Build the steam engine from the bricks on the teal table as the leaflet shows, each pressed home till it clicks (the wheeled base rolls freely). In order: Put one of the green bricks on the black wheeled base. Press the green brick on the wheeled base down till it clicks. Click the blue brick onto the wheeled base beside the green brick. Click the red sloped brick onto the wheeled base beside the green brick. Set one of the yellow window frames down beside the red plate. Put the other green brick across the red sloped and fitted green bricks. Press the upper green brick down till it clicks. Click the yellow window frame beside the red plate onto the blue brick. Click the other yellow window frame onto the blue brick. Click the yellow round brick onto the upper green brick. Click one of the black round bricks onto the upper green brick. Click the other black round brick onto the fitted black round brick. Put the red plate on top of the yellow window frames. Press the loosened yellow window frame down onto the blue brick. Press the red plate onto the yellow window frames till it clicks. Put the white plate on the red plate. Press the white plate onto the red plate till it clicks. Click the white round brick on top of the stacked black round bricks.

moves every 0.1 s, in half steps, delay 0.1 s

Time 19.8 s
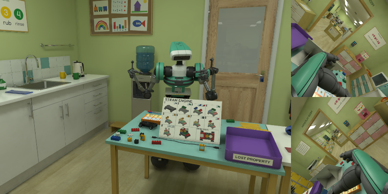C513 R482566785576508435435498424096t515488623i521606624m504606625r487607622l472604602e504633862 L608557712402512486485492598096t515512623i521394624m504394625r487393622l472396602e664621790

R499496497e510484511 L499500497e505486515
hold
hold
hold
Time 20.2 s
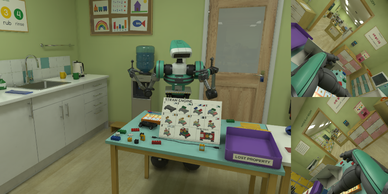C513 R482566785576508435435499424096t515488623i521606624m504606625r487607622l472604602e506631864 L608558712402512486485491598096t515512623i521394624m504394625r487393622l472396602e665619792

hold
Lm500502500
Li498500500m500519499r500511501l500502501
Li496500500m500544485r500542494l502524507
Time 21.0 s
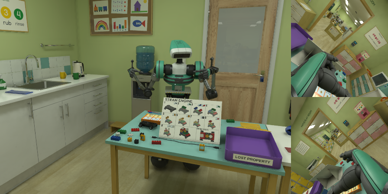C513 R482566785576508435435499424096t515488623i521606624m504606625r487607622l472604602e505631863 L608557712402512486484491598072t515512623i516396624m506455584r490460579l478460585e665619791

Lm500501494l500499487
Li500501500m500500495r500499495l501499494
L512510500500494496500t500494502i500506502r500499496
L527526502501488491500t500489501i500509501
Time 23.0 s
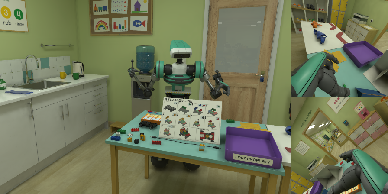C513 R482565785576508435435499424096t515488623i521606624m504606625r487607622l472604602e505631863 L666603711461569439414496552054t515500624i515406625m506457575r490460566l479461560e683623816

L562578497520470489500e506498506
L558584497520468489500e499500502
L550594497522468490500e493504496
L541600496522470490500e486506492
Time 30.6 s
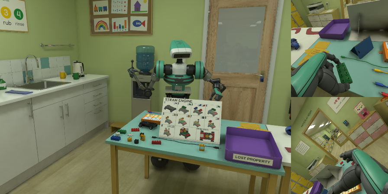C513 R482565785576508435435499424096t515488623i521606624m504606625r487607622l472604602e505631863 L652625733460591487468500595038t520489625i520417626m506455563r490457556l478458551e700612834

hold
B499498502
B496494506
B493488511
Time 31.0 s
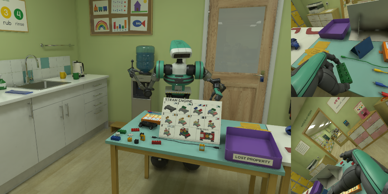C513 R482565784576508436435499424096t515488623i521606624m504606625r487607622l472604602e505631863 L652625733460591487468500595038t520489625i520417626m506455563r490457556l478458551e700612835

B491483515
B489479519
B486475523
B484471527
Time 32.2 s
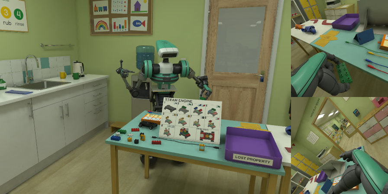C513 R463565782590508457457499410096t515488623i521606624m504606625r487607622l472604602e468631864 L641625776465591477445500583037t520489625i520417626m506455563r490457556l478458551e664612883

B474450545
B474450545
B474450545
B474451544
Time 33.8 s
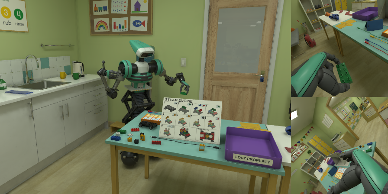C513 R437566768600508496496499400096t515488623i521606624m504606625r487607622l472604602e408631844 L603625832477591465417500555037t520489625i520417626m506455563r490457556l478458551e580612941

B498496502
Lt504457487 B498494499
B497486497
B494478496
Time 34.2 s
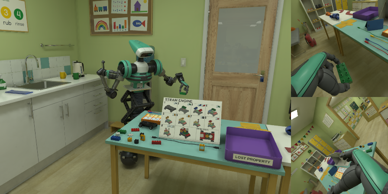C513 R437565767600509496496499400096t515488623i521606624m504606625r487607622l472604602e406631843 L602625832477591465416499555038t520489625i520417626m506455563r490457556l478458551e577612941

B492469495
B490463493
B488457492
B487453491
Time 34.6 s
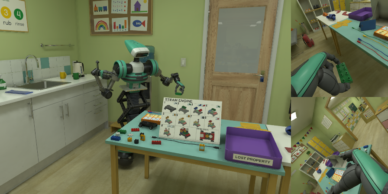C513 R421565764599508494495499400096t515488623i521606624m504606625r487607622l472604602e393631841 L587625826476591465417500556037t521489625i520417626m506455563r490457556l478458551e566612936

B486450491
B486449490
B486448490
B486449490
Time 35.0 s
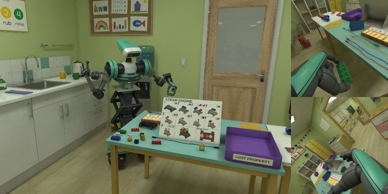C513 R396566759599508492492499400096t515488623i521606624m504606625r487607622l472604602e372631837 L564625817475591466419500558037t521489625i520417626m506455563r490457556l478458551e547612928

B487451491
B488455492
B489460493
B491467494
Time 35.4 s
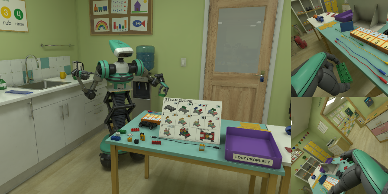C513 R373566755599508489489499401096t515488623i521606624m504606625r487607622l472604602e350631834 L543625809475591467420500560037t521489625i520417626m506455563r490457556l478458551e527612920

B493474495
Lt502457488 B495482496
B497490498
B500496500
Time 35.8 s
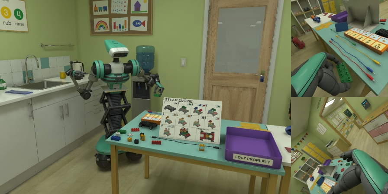C513 R361566754599508488488499401096t515488623i521606624m504606625r487607622l472604602e338631832 L531625805474591467421500562037t521489625i520417626m506455563r490457556l478458551e516612916

B505496500
B510492499
B516486498
B521480498
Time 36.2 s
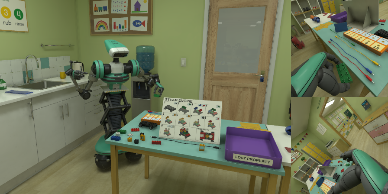C513 R361565751599509488488498401096t515488623i521606624m504606625r487607622l472604602e336631830 L531625802474591467421500562037t521489625i520417626m506455563r490457556l478458551e515612913

B526476498
B530472498
B534469498
B538465497
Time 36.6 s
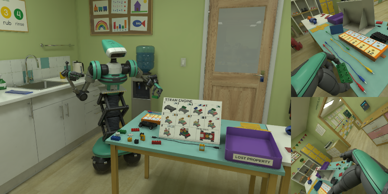C513 R355565736599508487487499401096t515488623i521606624m504606625r487607622l472604602e332631817 L526625786474591467422500562037t521489625i520417626m506455563r490457556l478458551e511612899

B542463497
B545460496
B547458496
B548456496
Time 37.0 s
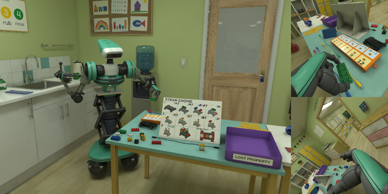C513 R347565711599508486486499401096t515488623i521606624m504606625r487607622l472604602e324631789 L518625758473591468422500563037t521489625i520417626m506455563r490457556l478458551e504612869

B549455497
B549454496
Lt501457488 B550454496
B549456496
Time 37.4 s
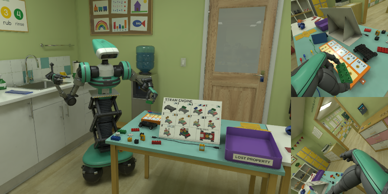C513 R339565688599508485485499401096t515488623i521606624m504606625r487607622l472604602e318631770 L510625734473591468423500564037t521489625i520417626m506455563r490457556l478458551e498612848

B548457497
B545459496
B543461496
B540464497
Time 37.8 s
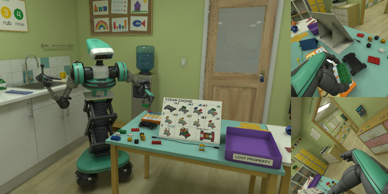C513 R330566662598508484484499401096t515488623i521606624m504606625r487607622l472604602e310631745 L502625707473591468424500565037t519489625i520417626m506455563r490457556l478458551e491612821

B536467498
B532470498
B528474497
B524479498
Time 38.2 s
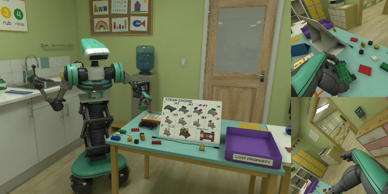C513 R322566642598508483483499401096t515488623i521606624m504606625r487607622l472604602e302631722 L495625685472591469424500565037t519489625i520417626m506455563r490457556l478458551e484612797

Lt504457488 B518484498
B513488499
B507493499
hold
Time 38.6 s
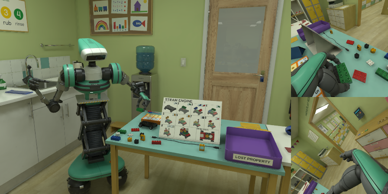C513 R319566635598508483483499401096t515488623i521606624m504606625r487607622l472604602e299631715 L492625677472591469424500566037t519489625i520417626m506455563r490457556l478458551e482612789

hold
hold
hold
hold
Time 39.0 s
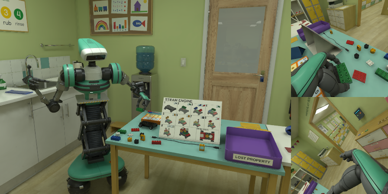C513 R319565636598508483483499401096t515488623i521606624m504606625r487607622l472604602e299631715 L492625678472591468424500566037t519489625i520417626m506455563r490457556l478458551e482612789

hold
hold
hold
L515514502500496500500
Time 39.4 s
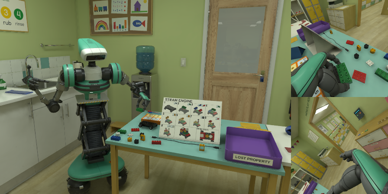C513 R319565635598508483483499401096t515488623i521606624m504606625r487607622l472604602e299631715 L492625677472591469424500566037t519489625i520417626m506455563r490457556l478458551e482612789

L533530503500490500500
L553544505500484500500t505457487
L564554509500480500500
L558564511500480500500
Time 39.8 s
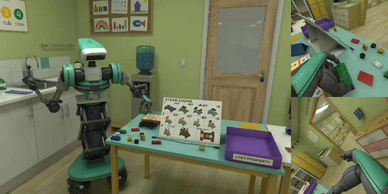C513 R319565635598508483483499401096t515488623i521606624m504606625r487607622l472604602e299631715 L500632678475591467419499559037t521489625i520417626m506455563r490457556l478458551e480613790

L544566507500484500500
L524558502500490500500
L509542501501494498500
L500524500
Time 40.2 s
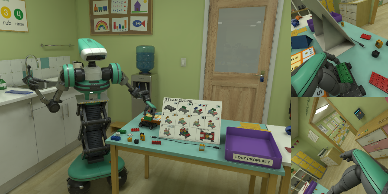C513 R319565635598508483483499401096t515488623i521606624m504606625r487607622l472604602e299631715 L508645679478591464414499551037t522489625i520417626m506455563r490457556l478458551e476617790

L499508502500498500500t501457488
hold
hold
hold
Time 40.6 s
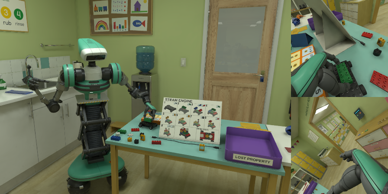C513 R319565635598508483483499401096t515488623i521606624m504606625r487607622l472604602e299631715 L508647680478591464413499550037t520489625i520417626m506455563r490457556l478458551e474618791

hold
L501498498
L501496498
hold
hold
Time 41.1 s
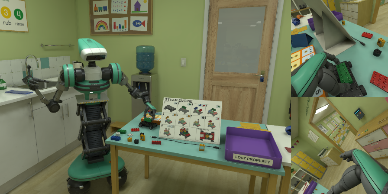C513 R319565635598508483483499401096t515488623i521606624m504606625r487607622l472604602e299631715 L508646679478591464413499550037t520489625i520417626m506455563r490457556l478458551e475618790

hold
L498506503501502498500
L495510504502504497500
L496514502
L499514502
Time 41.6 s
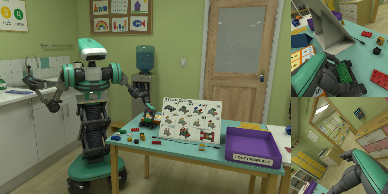C513 R319565635598508483483499401096t515488623i521606624m504606625r487607622l472604602e299631715 L508648680479592466414500551037t520489625i520417626m506455563r490457556l478458551e474617791

L500512500
hold
hold
hold
L500500500499500497500
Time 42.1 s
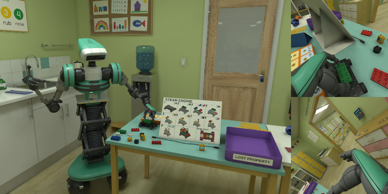C513 R319565635598508483483499401096t515488623i521606624m504606625r487607622l472604602e299631715 L508650680479592466414500552037t520489625i520417626m506455563r490457556l478458551e474618791

hold
L500504500
L500506500
L500508500
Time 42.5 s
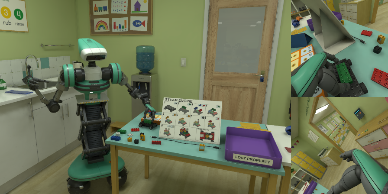C513 R319565635598508483483499401096t515488623i521606624m504606625r487607622l472604602e299631715 L508650680480592465414501552037t520489625i520417626m506455563r490457556l478458551e473618791

L499510502
L499512502
L499516502
L500520500
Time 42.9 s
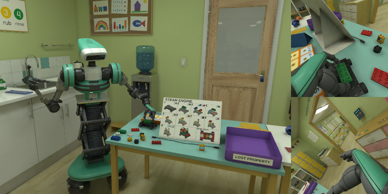C513 R319565635598508483483499401096t515488623i521606624m504606625r487607622l472604602e299631715 L508651680480592465414501552037t521489625i520417626m506455563r490457556l478458551e473618791

L500524500
L499526502
L499530502t497457487i499544486
L501500498
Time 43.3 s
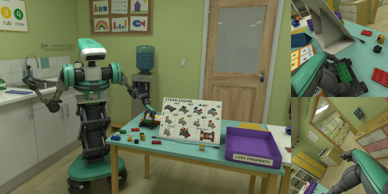C513 R319565636598508483483499401096t515488623i521606624m504606625r487607622l472604602e299631715 L508651680480591464415502552037t522488625i522417626m506455563r490457556l478458551e473618792

hold
L503496499t502456487
Lt514458487i478541486
Lt517458487i479542485
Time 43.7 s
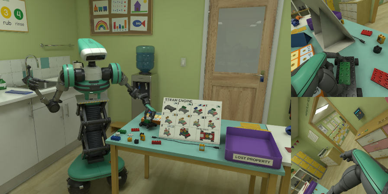C513 R319566635598508483483499401096t515488623i521606624m504606625r487607622l472604602e299631715 L508651680480592465414500551034t511486624i537420625m506455563r490457556l478458551e473618791

Lt518458487i484545484
L501500498498500499500t514458487i497546485
Lt503457487i505542488
L501504503t496458488i507541489
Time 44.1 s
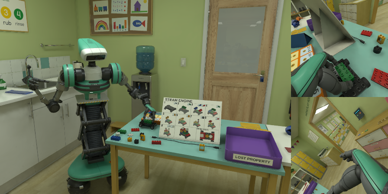C513 R319566635598508483483499401096t515488623i521606624m504606625r487607622l472604602e299631715 L508651680481592465414502552036t533487624i514418625m506455563r490457556l478458551e473618791

Lt492460489
Lt492459489i501543487
hold
Lt498458488i496545486
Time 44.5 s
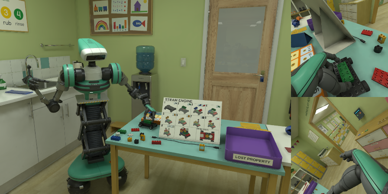C513 R319565635598508483483499401096t515488623i521606624m504606625r487607622l472604602e299631715 L508651680480592465414501551037t523489625i532418626m506455563r490457556l478458551e473619791

Lt506457487i484544485
Lt510457487i491545485
Lt505457487i507542488
Lt499457487
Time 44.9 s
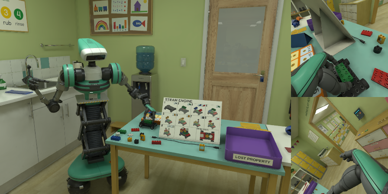C513 R319565635598508483483499401096t515488623i521606624m504606625r487607622l472604602e299631715 L508651680480591465414502552036t528488624i513418625m506455563r490457556l478458551e473619791

Lt495458488
hold
Lt494459489i507541489
hold
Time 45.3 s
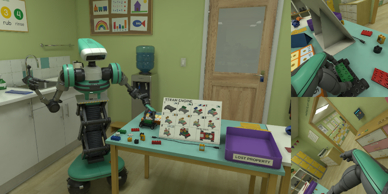C513 R319565635598508483483499401096t515488623i521606624m504606625r487607622l472604602e299631715 L508651680481592465414502552037t526488624i513418625m506455563r490457556l478458551e473619791

hold
Lt496458488i505543488
hold
hold
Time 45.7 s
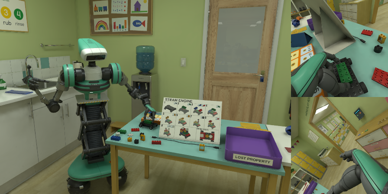C513 R319565635598508483483499401096t515488623i521606624m504606625r487607622l472604602e299631715 L508651680480591465414501551037t520488625i527417626m506455563r490457556l478458551e473619791

Lt503458487i489544486
Lt506458487
Lt508458487i486544485
Lt510457487i486544485
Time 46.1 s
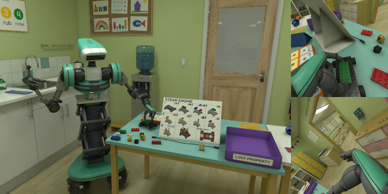C513 R319565635598508483483499401096t515488623i521606624m504606625r487607622l472604602e299631715 L508651680480591465414501551036t516488624i530417626m506455563r490457556l478458551e473619791

hold
Lt508458487i502544487
Lt500457487i507542488
hold
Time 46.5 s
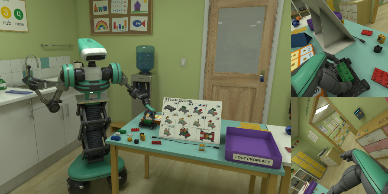C513 R319565635598508483483499401096t515488623i521606624m504606625r487607622l472604602e299631715 L508651680480592465414501552038t527489624i529417626m506455563r490457556l478458551e473618791

Li492545485
Li504543487
hold
Lt498458488i506543488
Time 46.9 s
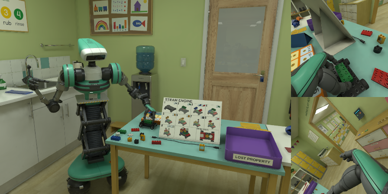C513 R319565635598508483483499401096t515488623i521606624m504606625r487607622l472604602e299631715 L508651680480591465414502552037t526488624i513417625m506455563r490457556l478458551e473619791

hold
Lt496458488
hold
Lt495458488
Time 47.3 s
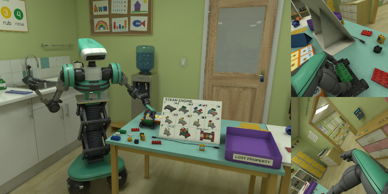C513 R319565635598508483483499401096t515488623i521606624m504606625r487607622l472604602e299631715 L508651680481592465414502552037t524488624i513417625m506455563r490457556l478458551e473619791

hold
hold
hold
Lt497458487i507544487
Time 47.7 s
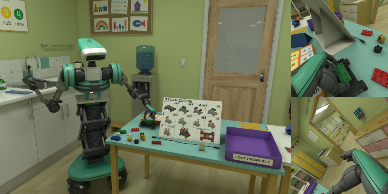C513 R319565635598508483483499401096t515488623i521606624m504606625r487607622l472604602e299631715 L508651680481592465414502551037t521488625i513417625m506455563r490457556l478458551e473619791

L498500499502500501500t498464491i506539491
Lt499484498i501517498
L498498499t503500500i498500500
L500498500t503501500i498499500
